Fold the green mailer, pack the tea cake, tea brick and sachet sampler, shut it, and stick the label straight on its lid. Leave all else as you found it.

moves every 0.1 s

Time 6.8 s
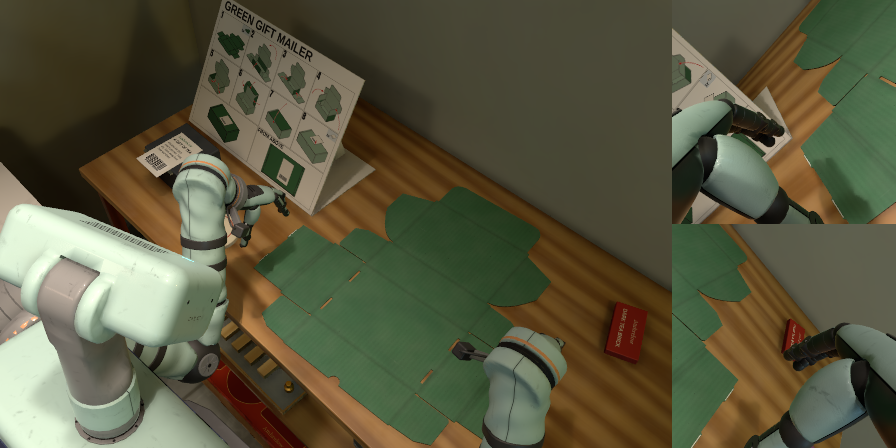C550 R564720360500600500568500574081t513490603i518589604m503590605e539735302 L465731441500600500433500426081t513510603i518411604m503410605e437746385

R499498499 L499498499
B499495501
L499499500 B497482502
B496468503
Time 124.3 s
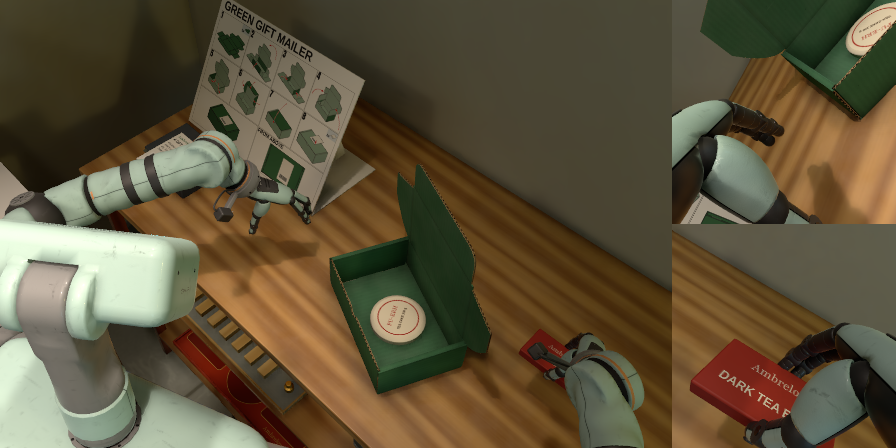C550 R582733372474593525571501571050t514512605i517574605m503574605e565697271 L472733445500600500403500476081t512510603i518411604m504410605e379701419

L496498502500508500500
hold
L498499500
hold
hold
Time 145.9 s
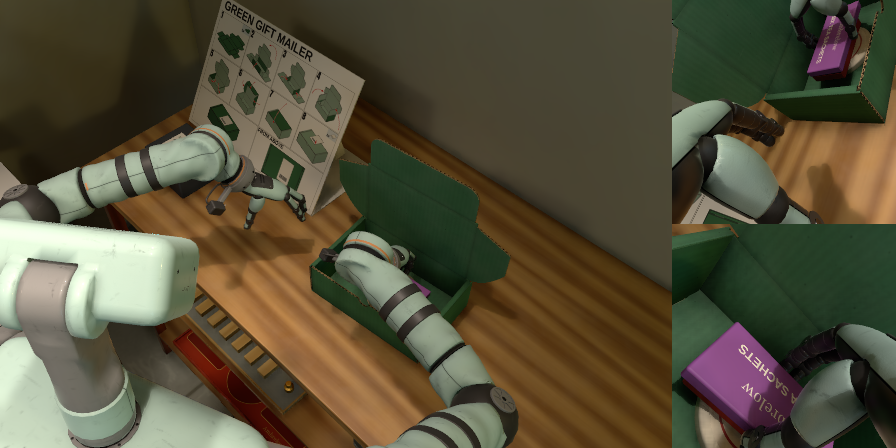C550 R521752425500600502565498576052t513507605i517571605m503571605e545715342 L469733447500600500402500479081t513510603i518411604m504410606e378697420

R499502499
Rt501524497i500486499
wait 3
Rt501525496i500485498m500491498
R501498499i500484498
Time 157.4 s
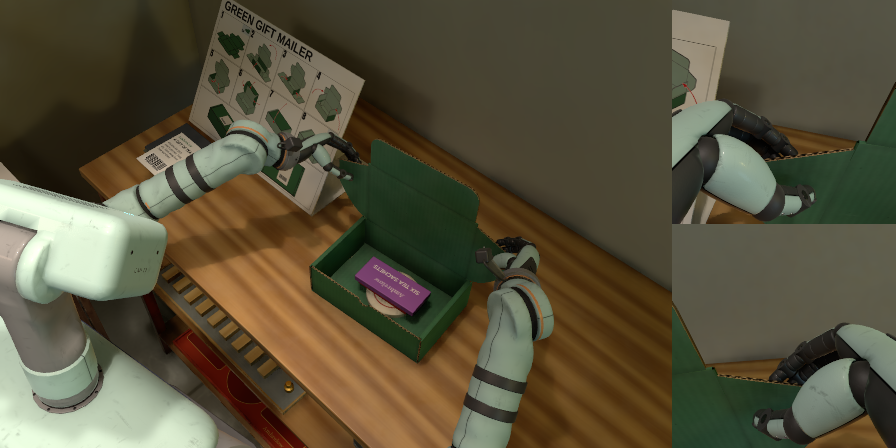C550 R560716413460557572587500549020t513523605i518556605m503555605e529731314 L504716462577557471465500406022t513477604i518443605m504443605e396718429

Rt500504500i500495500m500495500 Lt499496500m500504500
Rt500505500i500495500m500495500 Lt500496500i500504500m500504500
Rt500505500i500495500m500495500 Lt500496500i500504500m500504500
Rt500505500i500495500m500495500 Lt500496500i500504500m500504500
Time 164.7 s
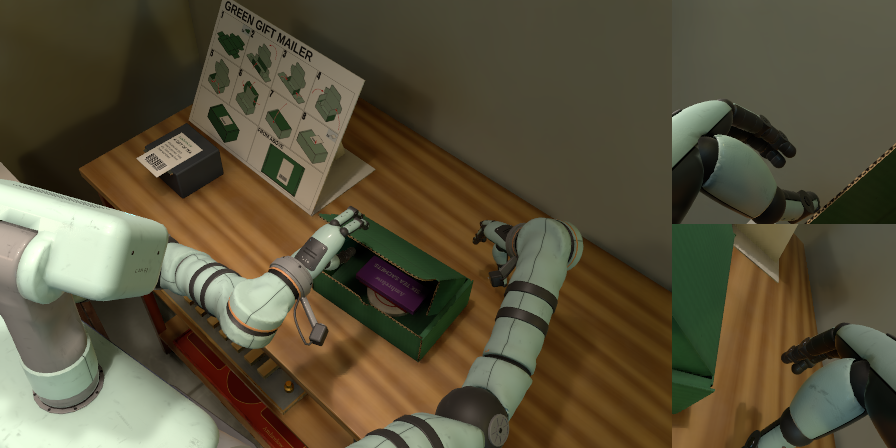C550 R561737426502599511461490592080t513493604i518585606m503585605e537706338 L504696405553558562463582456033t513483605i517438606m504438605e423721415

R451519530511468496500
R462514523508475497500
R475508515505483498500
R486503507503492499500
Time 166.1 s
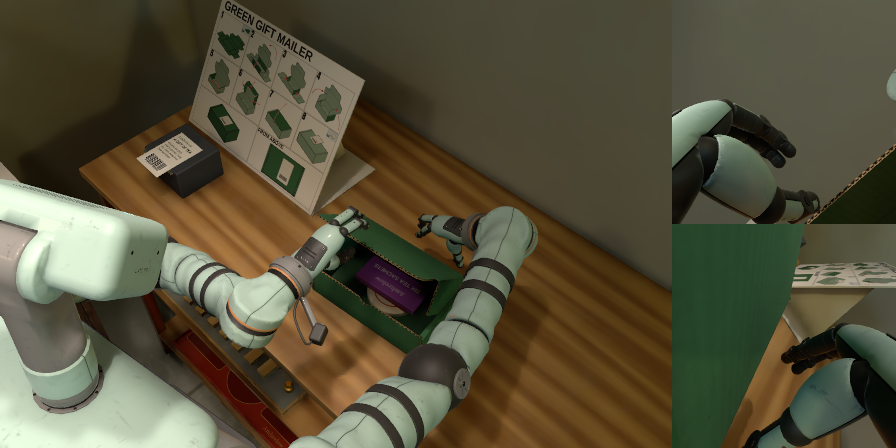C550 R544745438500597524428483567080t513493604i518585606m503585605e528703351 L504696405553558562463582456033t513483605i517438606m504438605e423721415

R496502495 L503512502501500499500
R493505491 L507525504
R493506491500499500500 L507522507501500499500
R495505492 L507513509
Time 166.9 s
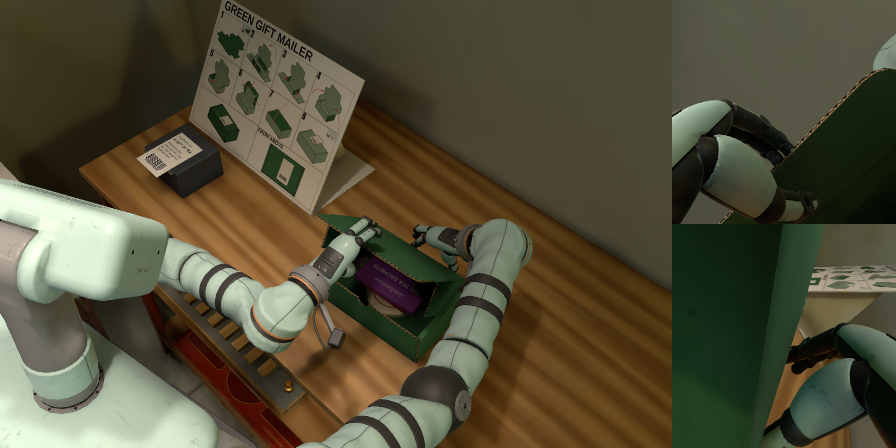C550 R542748435499597524427483566080t512493604i518585606m503585605e528710346 L510708411554556563464583457033t513483605i517438606m504438605e420720418

hold
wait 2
Lt500496500i500504500m500502500
Rt501499500 Lt500493500i500506500m500505500
hold
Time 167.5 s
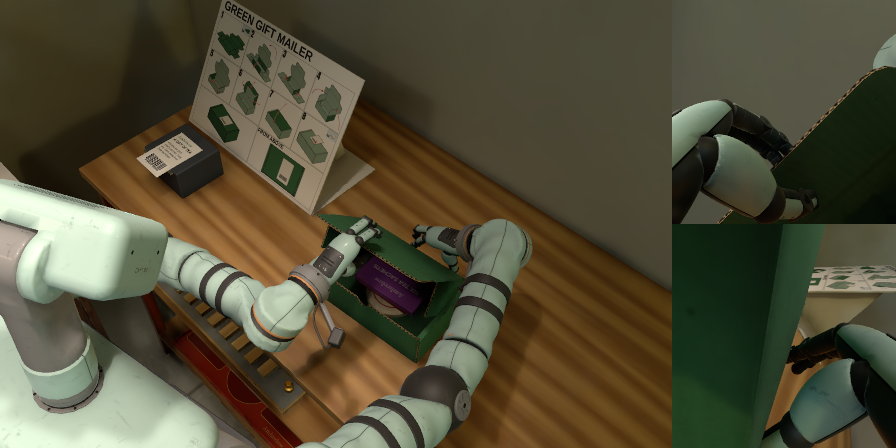C550 R542748435499597524427483566079t512493604i518585606m503585605e528710346 L510708411554556563464583457028t513481605i517441606m504440605e420720418

Lt500494500i500506500m500505500
Lt500495500i500506500m500505500
Rt502500500 Lt500495500i500506500m500505500
Lt500495500i500506500m500505500
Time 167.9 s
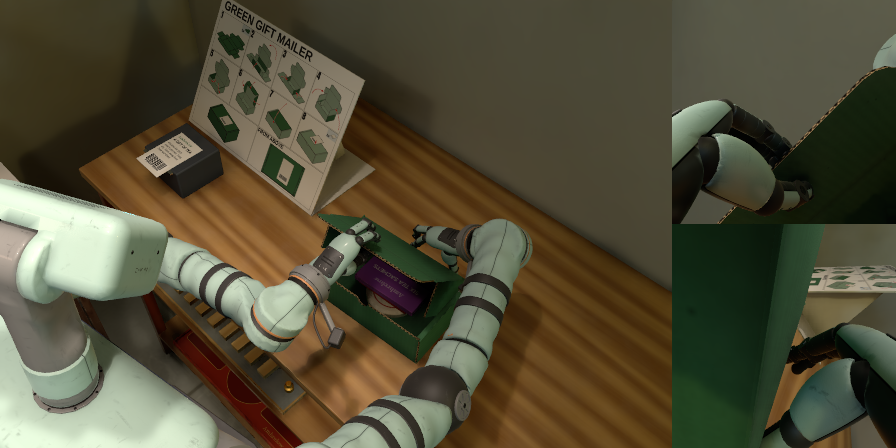C550 R542748435499597524427483566080t512493604i518585606m503585605e528710346 L510708411554556563464583457015t513474605i517448606m504446605e420720418

Lt499495500i500506500m500505500
Rt501500500 Lt499495500i500506500m500505500
Lt500494500i500507500m500505500
Lt500494499m500505500
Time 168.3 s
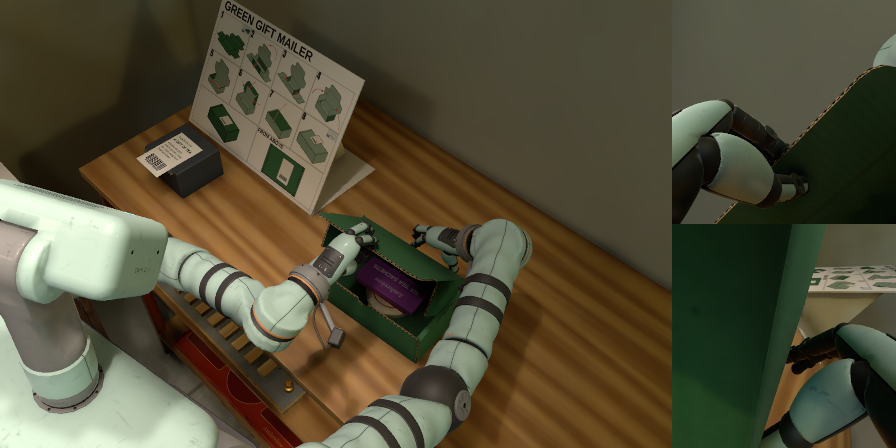C550 R542748435499597524427483566079t513493604i518585606m503585605e528710346 L510708411554556563464583457003t513469605i517454606m504452605e420720418

Lt500497499m500505500
Lt500499499i500502499m500505500
Lt501491498i500507498m500501499
Lt502479492i499514494m500504497
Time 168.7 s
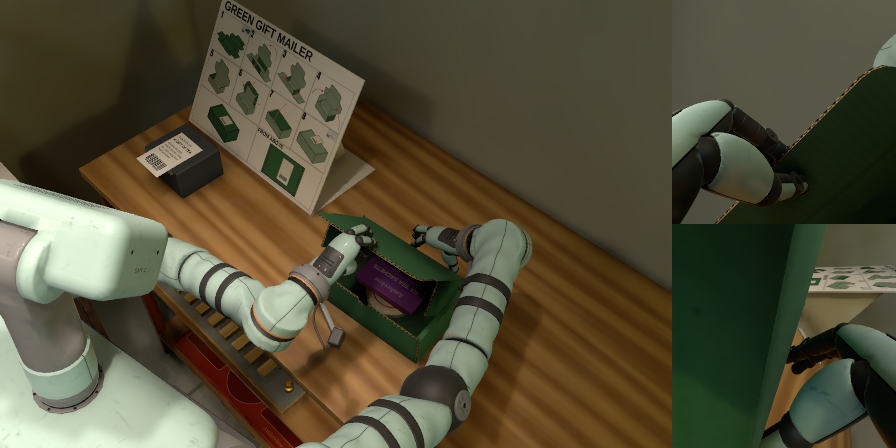C550 R542748435499597524427483566079t513493604i518585606m503585605e528710346 L510708411554556563464583457000t513468605i518456606m504455606e420720418

Rt500499500 Lt504469485i498520490m500507495
L500498500501500499500t504469483i497522489m500509495
L504494504507500495500t504469483
L507490509513500490500i497522488
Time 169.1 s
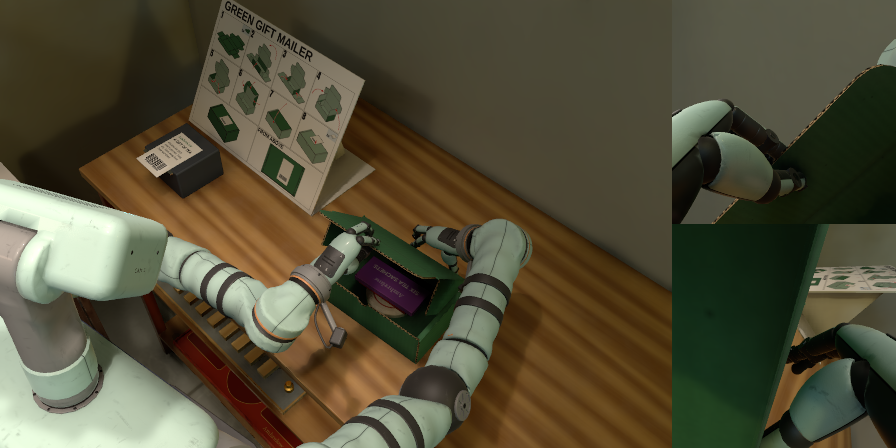C550 R542748435499597524427483566080t513492604i518585606m503585605e528710346 L511707412555551566467586461000t512465605i518456606m503455605e420719418

Rt500501500 L506493509515500488500i498523488m501509495
L503496506515500488500e501492506
L501499503514500489500e502494504
L500501501513500489500
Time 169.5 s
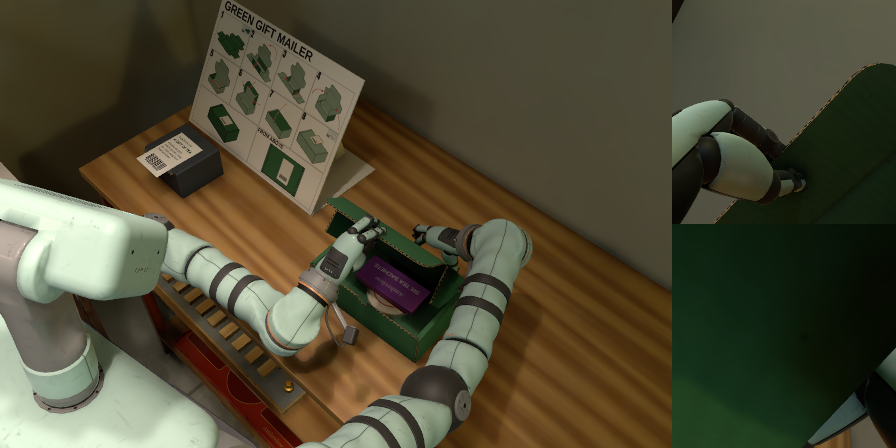C550 R542748435499597524427483566079t512493604i518585606m503585605e528710346 L514705415562527574483596479000t512466605i517457606m504456605e421716421

L497508497513500490500
L494515493512500491500
L494517494508500494500
Ri500501499 L497517497
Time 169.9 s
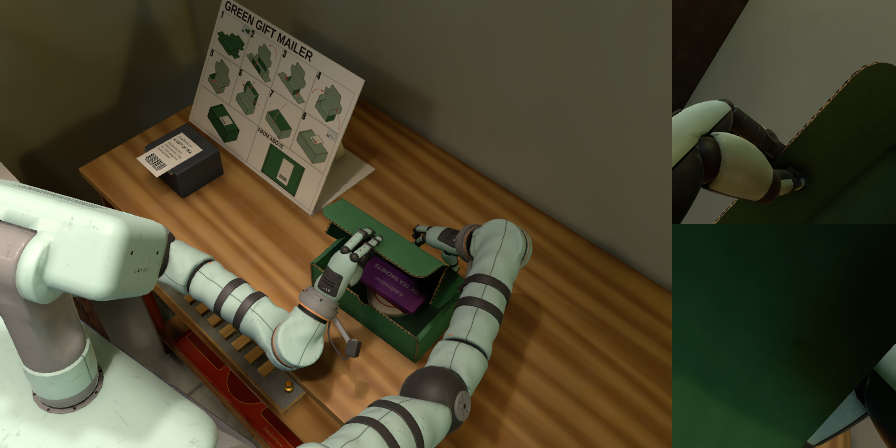C550 R542748435499597524427483567079t512493604i517585606m503585605e528710346 L512710413564507576496600494000t512465604i518456606m504455605e420720418

Rt501501500i501501499 L499517499
Rt502501500i501501499 L500516500
Ri502502499 L501510501t505472485i498525487
Ri502503498 L501505502
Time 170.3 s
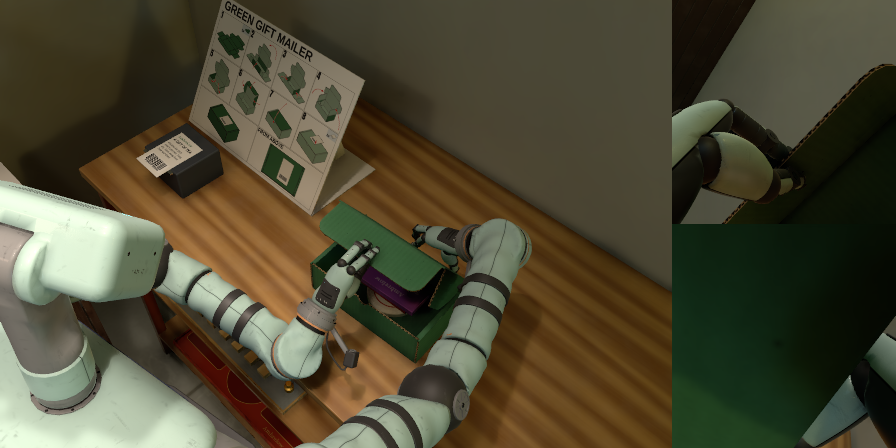C550 R542748435499597524427483567077t512494604i517584606m503585605e528709346 L511715412564505577497600496000t512465604i518455606m504455605e419723416

Rt503501500i502503498
Rt503503500i502503497
Ri502504497
Ri502505497 L501503502t504473486i498522489m500508496
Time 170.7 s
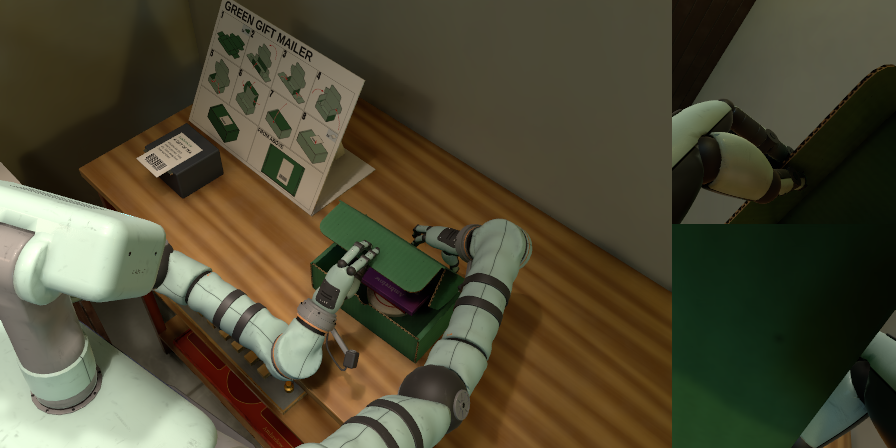C550 R542748435499597524427483567075t513497604i518584605m503585605e528709346 L511715412564505577497600496000t512465604i518456606m504455604e419723416

L502511502498500502500t503478489i498519491m500506497e502500499
L502520503t503481492i499517493m500505498e502503496
Ri501502500 L504523506498500502500t503484493i498515493m500505498
Ri502501501 L507522509497500503500t501485494i499515494
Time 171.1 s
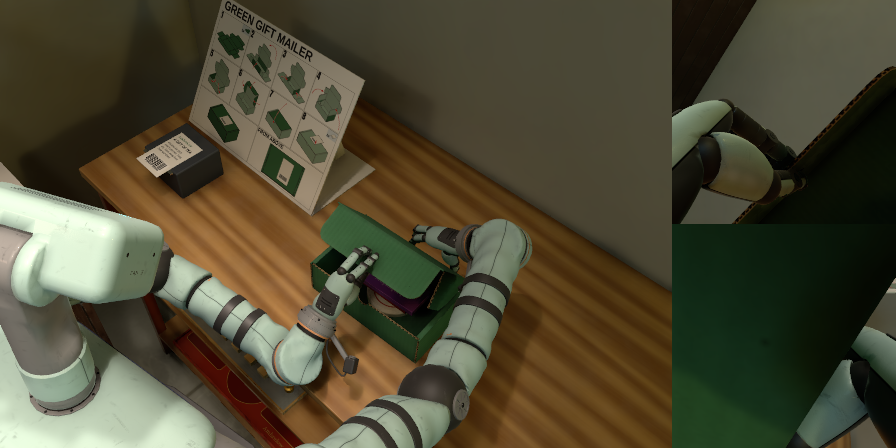C550 R542748434499597524427483566076t512498604i517588603m503585605e528709347 L511720412564505576497600496002t513466604i518451607m503450606e419724414

Rt504499500i502500501 L508520511495500504500t501486494i498516494
Rt505499500i503499501 L509517511t500483495i494516495m501510497
Lt500482494
Rt506500500i504498501 Lt501482494i498519494m501514496
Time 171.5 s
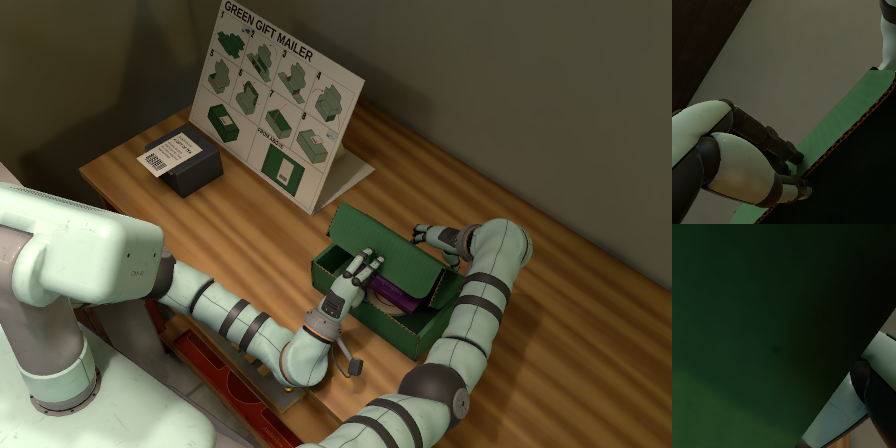C550 R542748435499597524427483566076t511498604i517589604m503585605e528709347 L513725414564506576496600495016t513474606i520448608m503443608e420725412

Rt506499500i504497501 Lt500484495i497516495m501513496
Rt507499500 L502505504
Ri503497502
Ri503497502
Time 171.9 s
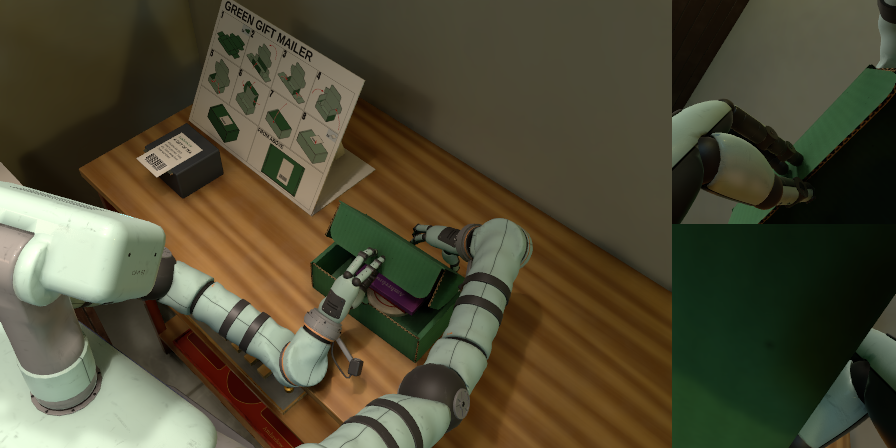C550 R542748435499597524427482566076t513498604i518588604m503585605e528709347 L513726415564507576496600495017t513475606i518448608m502443608e420725412

Lt501481495
Rt505499500i502495502 Lt501483496i499514496m501512496
L501503503t500495498i500502499m501503498
Ri502496501 L500504502t500510499i500488499m501492499
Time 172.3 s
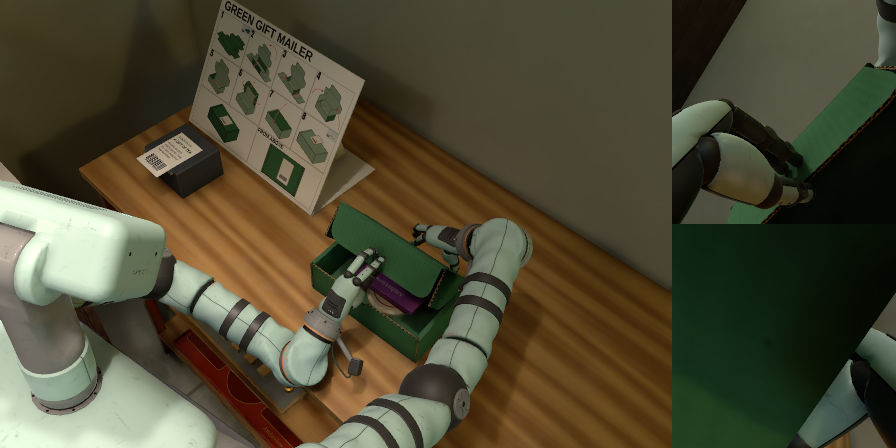C550 R542748435499597525427482566076t514497604i518586605m503585605e528709347 L513726415564508576495600494018t513476607i518447608m502443608e420725413

L500504501t500516498i500483498m501488498
L495502496493499506500t500518498i500484498m501488498
Rt502500500 L484501486483500513500t500511498i499487496m501489497
L478497480476500519500i499492497m500493498e482505507
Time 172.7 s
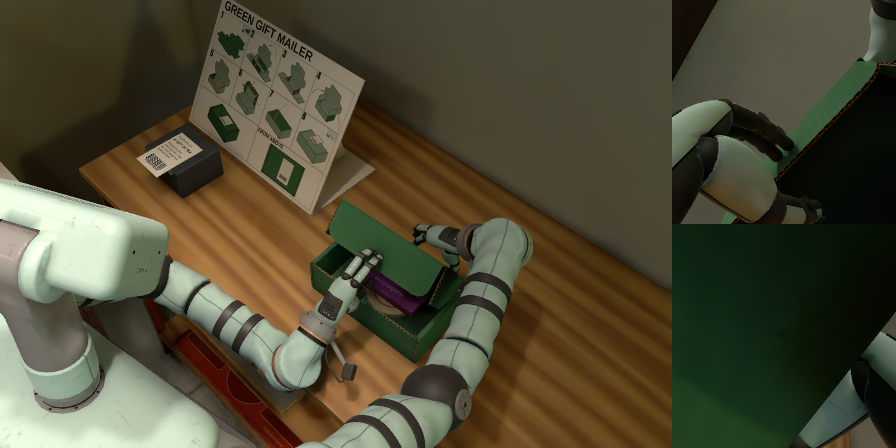C550 R542748435499597524427483566075t516497604i519584606m503585605e528709346 L511728412563523574485597482050t513491604i518429606m504428605e416727414

Rt501500500i500499500 L479487480474499521500t500501500i499495497m500497498e488504502
Rt499500500 L483477481474499521500i500501500e497507493
Rt498499500i500501500 L487469483474500521500i500504502m500503500e507510483
Rt498499500i500501500 L491460488475500520500m500504501e522510472
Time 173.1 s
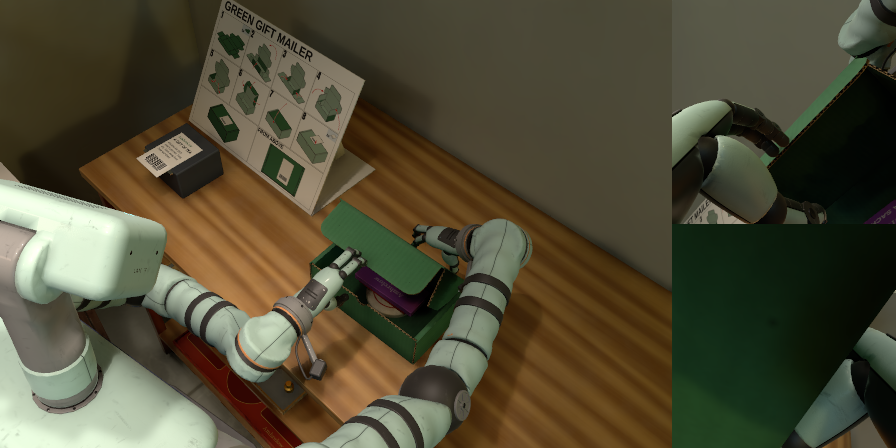C550 R542748435499597524427483567075t516497604i519584606m503585605e528710346 L502721404547568556456573448054t513492604i518426604m504425604e414730411

Rt498499501i500501500 L497453497475500520500e540502462
Rt498497501 L501458502479500517500e544493465
Ri500501500 L502474501488500510500m500501501e530489480
Rt499498500i499500500 L501487500495500504500e514492493
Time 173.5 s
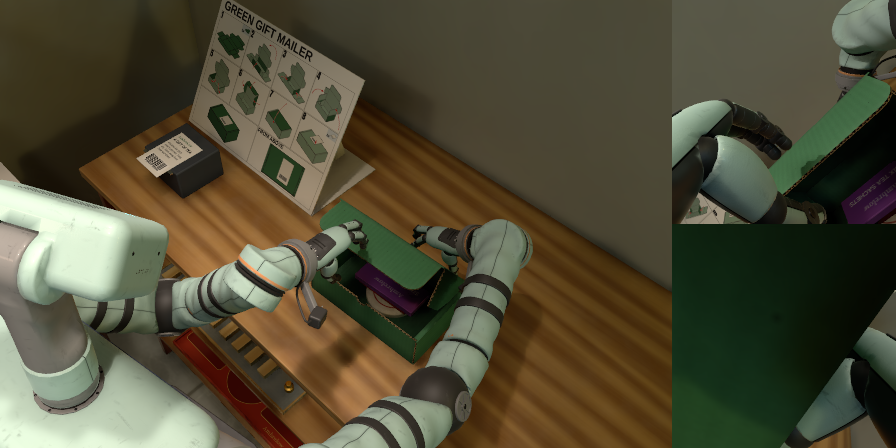C550 R542748435499597524427483566079t514494605i518585605m503585605e528710346 L502706403527591532441542431051t513492604i517429605m504429605e430729397

Ri499500500 Le504496499
hold
L498499500
hold
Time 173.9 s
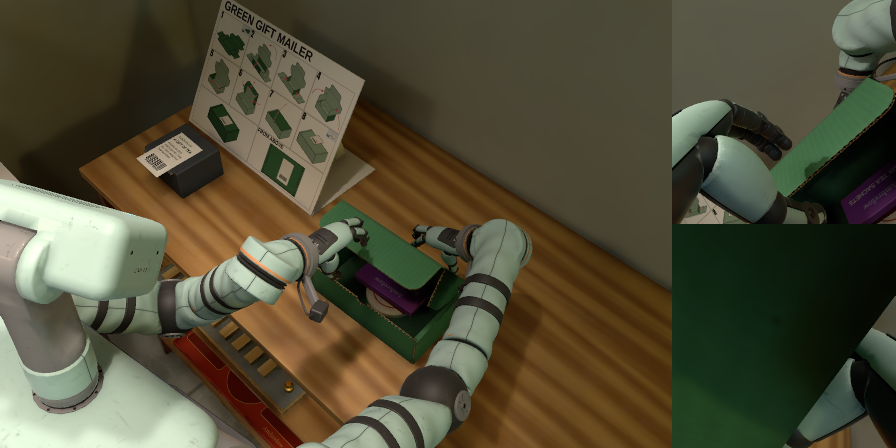C550 R542748435499597524427483566080t513493604i517585605m503585605e528710346 L502705403526591531441541430051t513492604i517429605m504429605e431728396

L505498506499500501500e501492512
R499498497500502500500 L517496520497502503500e503475533
R499499497500504500500 L525493531496503503500e502460548
R499499497500504500500 L527492535495503503500e500451551
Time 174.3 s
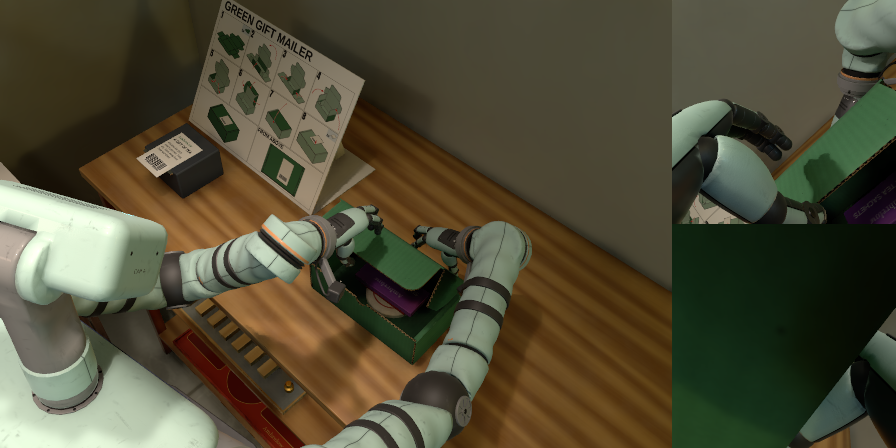C550 R542748434500597524429483569080t513493604i517585605m503585605e528711344 L509704411523593527438536430051t513492604i517429605m504429605e432719408

R499498497500503500500 L523497530494503504500e498454542
L513507519492502506500e497468525
R498498498 L504516507492501506500e495482515
L497522498494501504500e491491512
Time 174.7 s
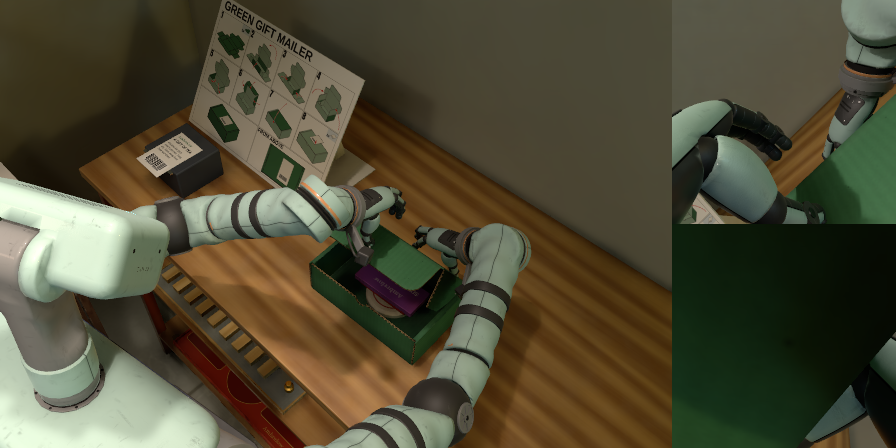C550 R542748434501597524431483570080t512493604i517585605m503585605e529713343 L516708419515597517433523429051t513492604i517429605m504429605e432704420

L493525494496500502500e490502507
L493526494497500501500
L495527496
L499527500
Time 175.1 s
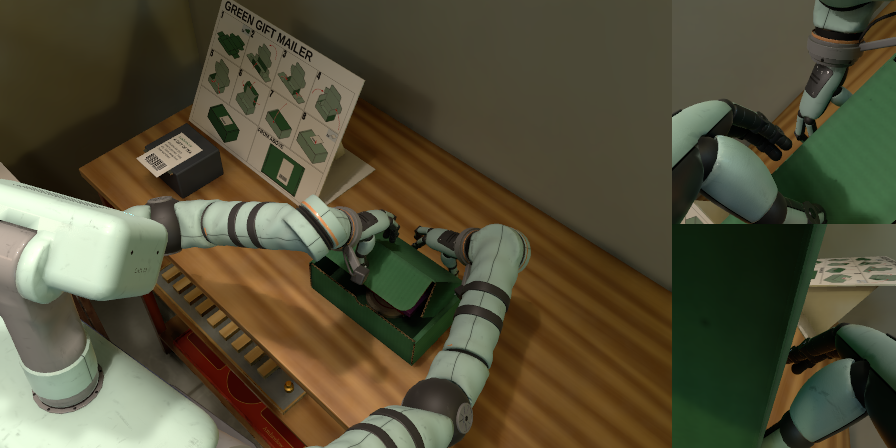C550 R542748434501597524431483570080t512493604i517585605m503585605e529712343 L514720417513598513433518428051t513493604i517429605m504429605e428707421

L501527503503500498500e493515496
L502526503508500493500t500498500
L500525501510500491500
L497522499510500491500t500495501
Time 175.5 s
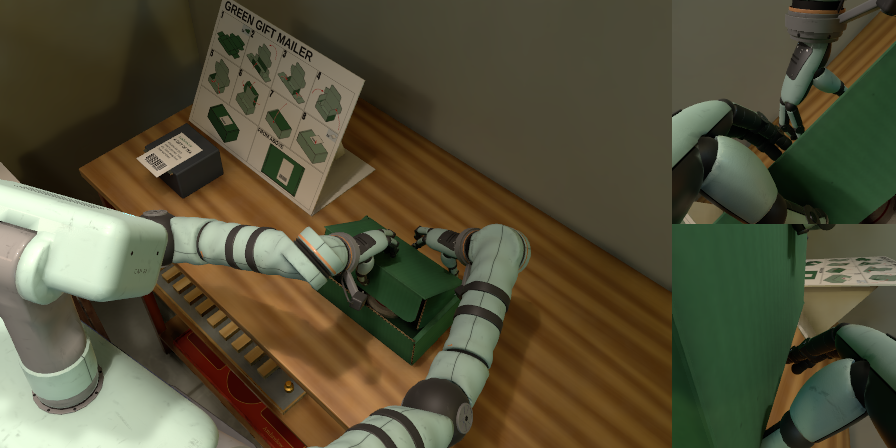C550 R542748433501597524431483570080t512493604i517585605m503585605e529712343 L515731418520596522434529430054t513496604i517429605m504429605e423714420

L496518497508500493500t500496501
Rt502500500 L497512496505500495500t500492500i500503500m500502500
L497508497503500497500t500490500i500505500m500503500
hold
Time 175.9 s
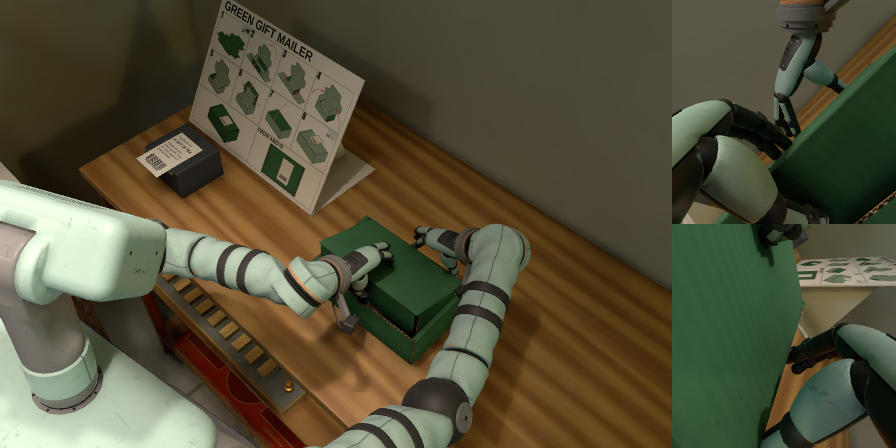C550 R542748434501597524431483570080t512493604i517585605m503585605e529712343 L514737417528591530437541433055t512495605i517429605m504428605e420718419

Rt502500500 Lm500505500
hold
hold
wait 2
R500499499
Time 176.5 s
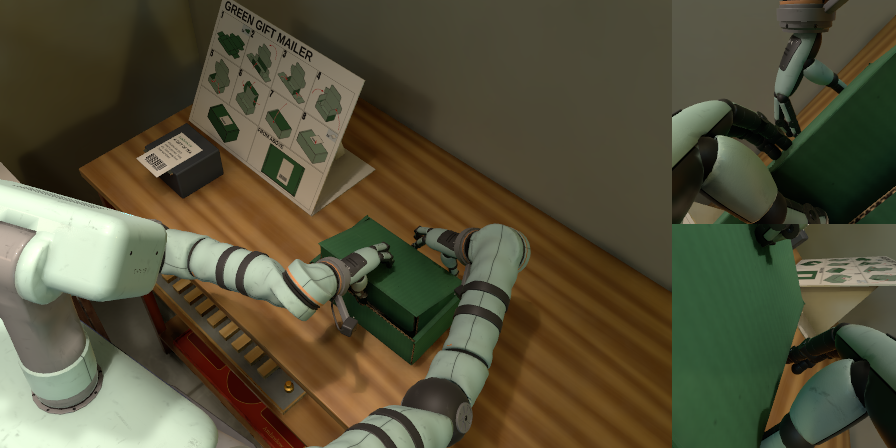C550 R542748434501597524431483570079t513494604i517585605m503585605e529712343 L514737417528591530438541434054t512495605i517429605m504428605e419718420

Lt500492500
Rt502499499
hold
hold
Rt501500500 L493503497494500505500t500493500i500503500m500503500
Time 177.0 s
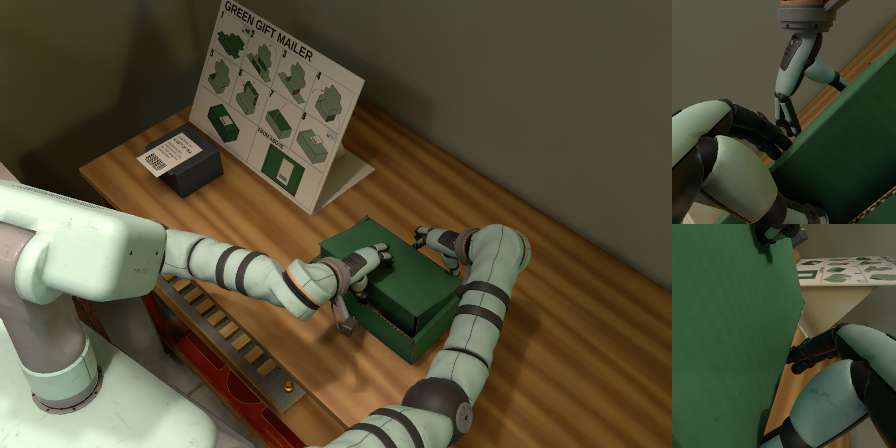C550 R542748433501597524431483570079t514493604i517585605m503585605e529712343 L513737417527592529437540433054t513495605i517429605m504428605e419718420

Rt501501500 L487506494489500510500t500497500i500501500m500501500e499501500
R499498500t500503501 L489506494486500512500t500501500i500499500m500501500
Rt500504501 L493505496485500513500t500502500m500501500
Rt499501501 L496504497487500512500t500502500
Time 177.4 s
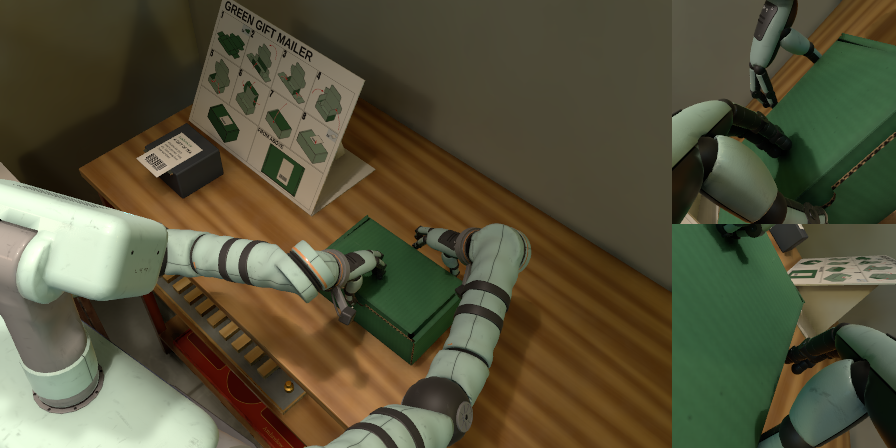C550 R542748434501597524431483570077t514496604i517585605m503585605e529712343 L509740414510599510432514428055t513495605i518428605m504425605e420719419

Rt499498500 L498503498489500510500
Rt499497500 L499503499490500509500
R499498499 L499503499491500508500m500503500e507489503
R501496498 L498502499m500503500e504487507
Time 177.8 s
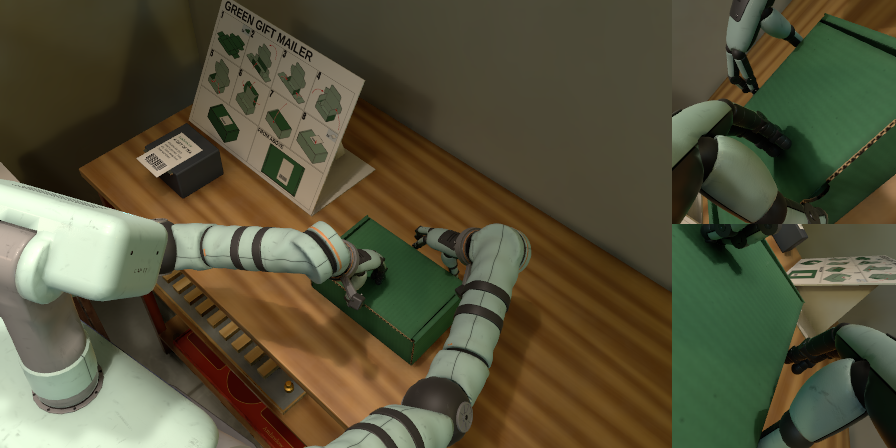C550 R542748434501597524431483570080t513493604i517585605m503585605e529712343 L509741414497600497431496427056t513495605i518428605m504424605e424716418

R504492496 L496501500m500504500e500492507
R513481491 L489489501499500501500m500506501e495495508
R521470486 L481475502i499502500e492494510
R524465484 L479468503i500499500m500500501
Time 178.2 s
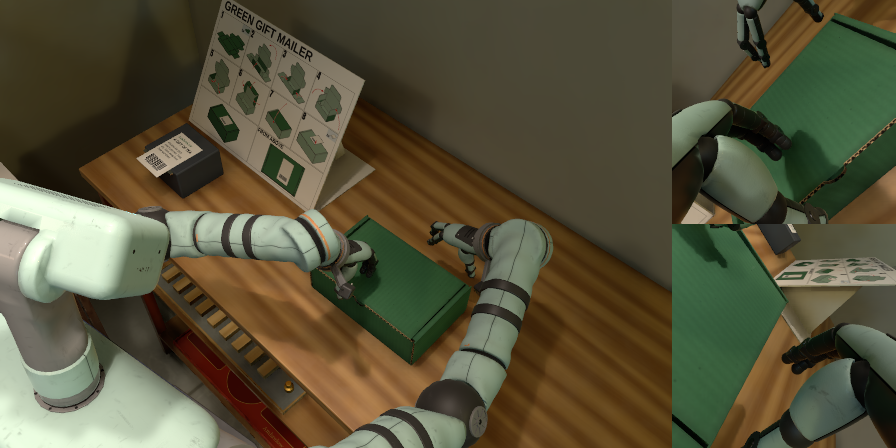C550 R550739429501597524431483571079t513493604i517585605m503585605e533710341 L504735414497600496431495428054t513495605i517428605m504429606e422713422

R523467484 L481470502m500498500
R515478489 L488481501
R505491496 L495493500
R500497499
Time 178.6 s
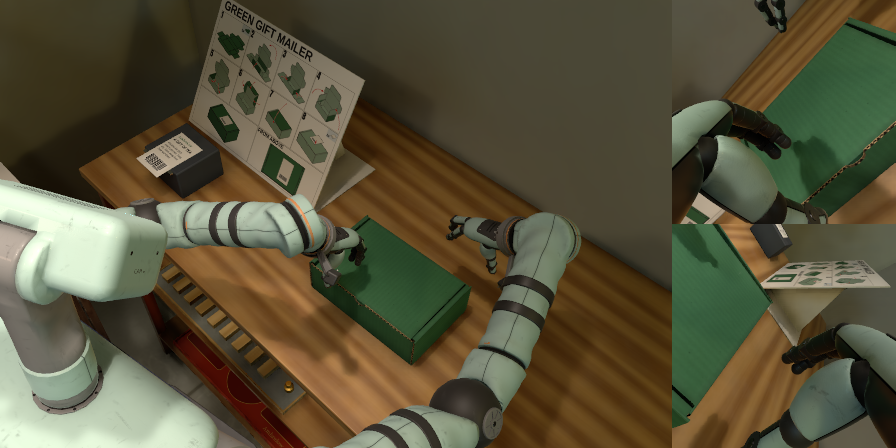C550 R555732426501597524431483570079t513493604i517585605m503585605e537705339 L500729415496600496431495427055t513495605i518427605m504427606e420711425

hold
hold
hold
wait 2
R498498500
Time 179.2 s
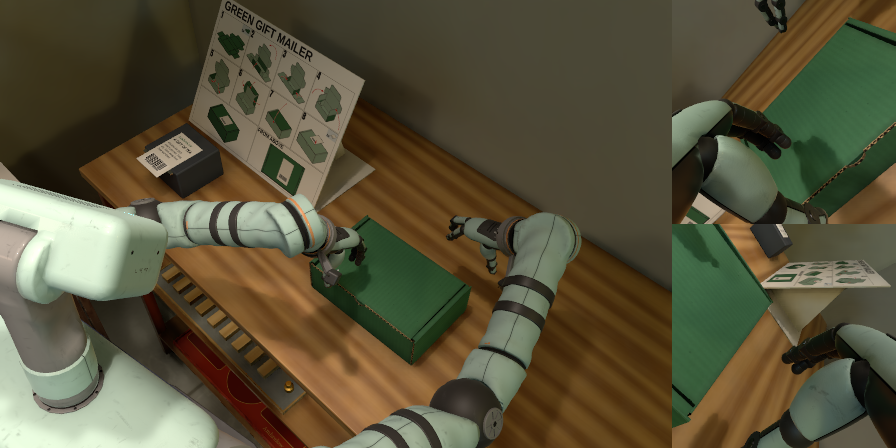C550 R555732425501597524431483570079t513493604i517585605m503585605e537705339 L500729415496600496431495427055t513495605i518427605m504427606e420711425

hold
R498498499
hold
hold
R497497491496500502500t500503500i500499500m500498500 L478497517503498498500t500498500i500503500m500503500
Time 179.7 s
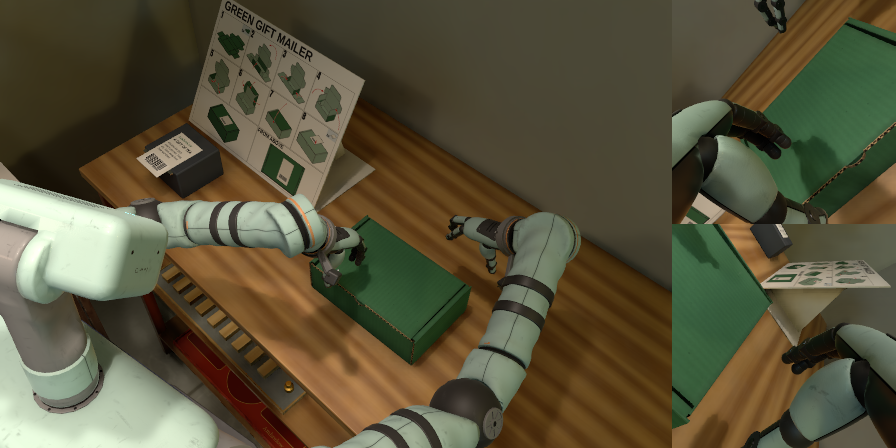C550 R555732425500597523431483571079t513493604i517585605m503585605e537705339 L499729416497600497432496427055t513495605i518427605m504427606e420711425

R496495482491500504500t500505500i500497500m500496500 L458497535506496496500t500496500i500505500m500505500
R496494480489500505500m500496500 L450497541507495495500
R496494480489500505500t500504500i500496500m500495500 L449497541507495496500t500496500i500503500
R496494480489500505500t500504500i500496500m500495500 L450497540507495496500i500502500
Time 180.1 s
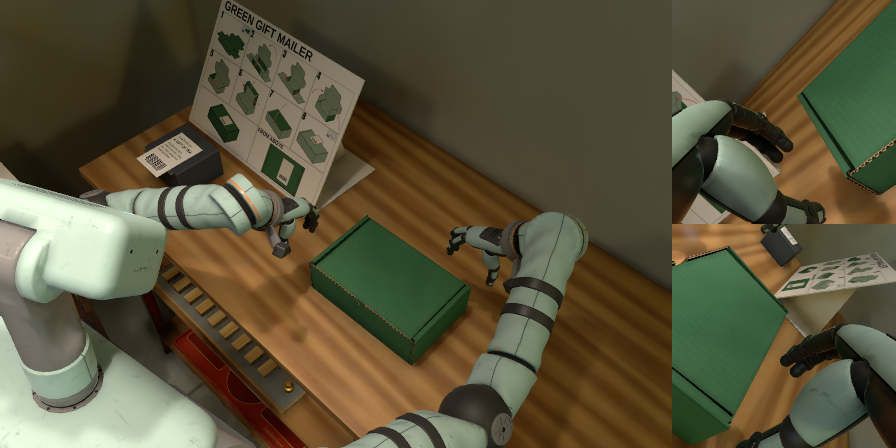C550 R554730416493599508433489573069t513499605i517581606m503580605e539704336 L478728435504600507437508423047t513491605i518432605m504431606e398714432

R497495480488500506500t500505500i500496500m500495500 L451498540507495496500t500490499i500507499m500504499
R498495479488500506500i500497500m500495500 L451498540507495496500t500499500i500501500m500501500
R497495479489500505500t500504500i500497500m500495500 L450498539507495496500i500499500
R497495480489499505500t500505500i500497500m500495500 L448498536508495496500
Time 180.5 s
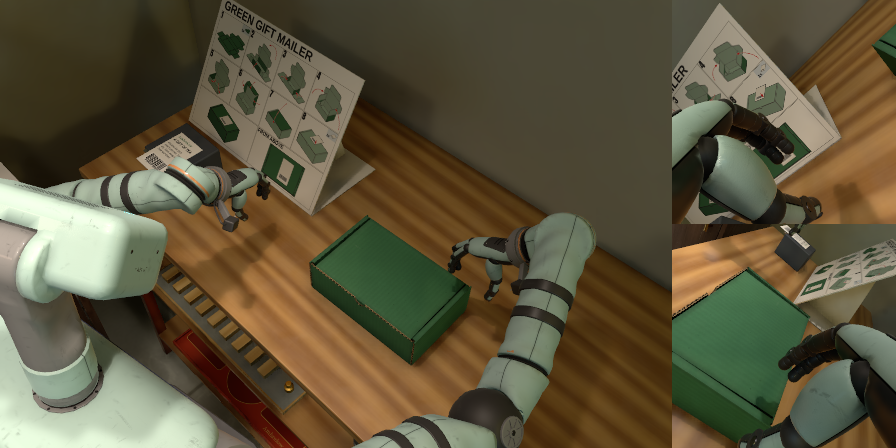C550 R552729407484598491433496574059t513504605i517577606m503574605e542702333 L457728453510598518444521420042t513488605i518433605m504433606e371712433

R496494480489499506500i500497500m500495500 L447500532508495496500
R497495479489500505500t500504500i500497500m500495500 L445501529507495496500
R498496480490500505500t500504500i500497500m500495500 L443502526507495496500
R499497488494500503500t500504500i500497500m500495500 L442502524508494496500
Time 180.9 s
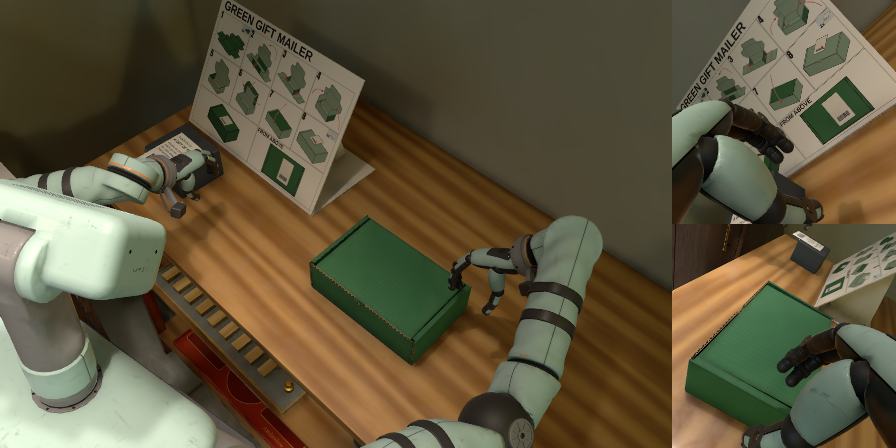C550 R551727398477594477433502574049t513509605i517573606m503568605e544699331 L433728467515594530452533419044t513489605i518433605m504433606e344705425

R499498496t500504500i501497500m500495500 L442502524508494496500
Rt500504500i501497500m500495500 L443503525507495496500e459475471
Rt500504500i500496500m500494500 L443503524507495495500e466477471
Rt500504500i500496500m500495500 L445503523507495495500e473489470
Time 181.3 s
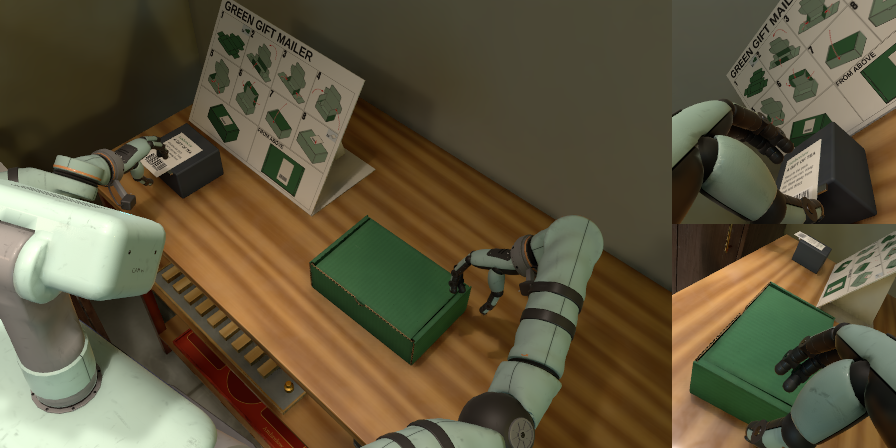C550 R550727398476594476433502574040t513513605i518569606m503562606e544699331 L408730480520589541461545420044t513489605i518433605m504433606e325694412

Rt500504500i500496500m500494500 L450502521507496496500e482499474
Rt500504500i500495500m500494500 L469501512504497498500
Rt500504500i500495500m500494500
Rt500504500i500494500m500494500 L500499499
